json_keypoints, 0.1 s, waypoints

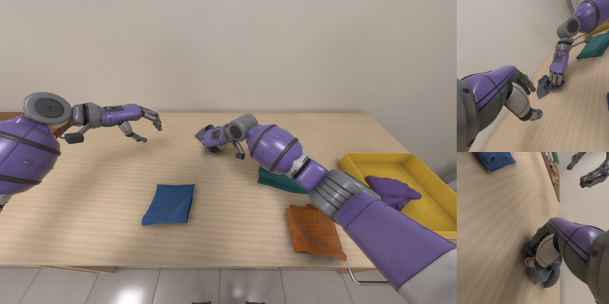R 620 53 823, 47 -4 -88, 9 100 0, 26, tips 15 26 124, 21 68 125, 4 68 125, -12 68 121. L 558 260 957, 23 -26 -94, -63 70 -34, 45, tips 15 -17 124, 21 -77 125, 4 -77 125, -13 -78 122. Base. Head 0 48. Camera 172 0 1291, 67 0 -74, 0 -100 0
{"right": {"points": [563.0, 58.6, 929.1, 617.5, 30.3, 823.4, 621.7, 76.6, 823.4], "thumb": [15.1, 26.4, 124.2], "index": [20.9, 68.1, 124.9], "middle": [3.9, 67.5, 125.1], "ring": [-12.1, 68.2, 121.4]}, "left": {"points": [531.1, 290.8, 1069.3, 537.7, 282.8, 945.3, 578.9, 237.3, 967.7], "thumb": [14.7, -17.0, 124.2], "index": [21.1, -77.2, 125.2], "middle": [4.1, -77.5, 125.1], "ring": [-12.7, -77.8, 121.9]}, "base": [0.0, 0.0, 0.000], "head": [0.002, 0.837]}

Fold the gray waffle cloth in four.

{"right": {"points": [563.0, 58.6, 929.1, 617.7, 33.2, 823.4, 621.4, 73.6, 823.3], "thumb": [15.2, 28.3, 124.2], "index": [20.9, 65.0, 124.9], "middle": [3.9, 65.5, 125.1], "ring": [-12.1, 65.5, 121.4]}, "left": {"thumb": [14.8, -17.6, 124.2], "index": [21.0, -77.3, 125.1], "middle": [4.1, -77.6, 125.0], "ring": [-12.7, -77.9, 121.8]}, "base": [-0.1, 0.0, 0.000], "head": [0.004, 0.834]}
